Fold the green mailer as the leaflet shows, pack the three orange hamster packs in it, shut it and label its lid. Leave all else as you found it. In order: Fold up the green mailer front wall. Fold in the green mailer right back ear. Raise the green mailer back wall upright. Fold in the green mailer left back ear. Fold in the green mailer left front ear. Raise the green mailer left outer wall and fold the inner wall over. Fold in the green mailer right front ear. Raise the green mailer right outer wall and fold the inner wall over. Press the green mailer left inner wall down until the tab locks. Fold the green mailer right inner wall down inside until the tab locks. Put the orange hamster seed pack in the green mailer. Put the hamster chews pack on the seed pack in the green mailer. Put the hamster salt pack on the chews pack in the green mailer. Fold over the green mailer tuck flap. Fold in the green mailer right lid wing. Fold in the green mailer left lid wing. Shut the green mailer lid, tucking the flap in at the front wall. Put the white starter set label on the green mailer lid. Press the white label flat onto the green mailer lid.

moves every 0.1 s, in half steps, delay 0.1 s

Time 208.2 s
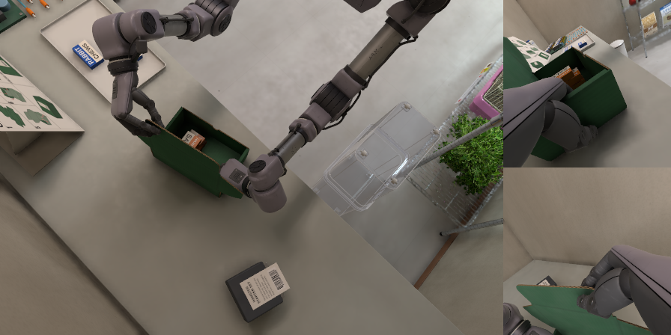C571 R470706337570558458449500414000t515537624i521550625m505551625r489550622l471552609e499719430 L521774332499599516580511441003t517461622i521442625m505443624r488444621l470443609e584728373

Ri498480491
hold
hold
R506502509478502513500t505532484
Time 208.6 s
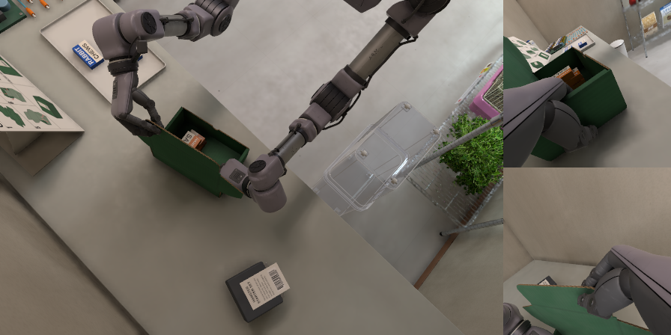C571 R470706337570558458449499414000t515538624i521549625m505550624r489550621l471549609e499719430 L521774332499599516580511441003t517461622i521442625m505444624r488444621l470443609e584728373

R510502517455502527500
R513504522447500531500
R510506517451500529500r500498499l500499500
R508508513455500527500
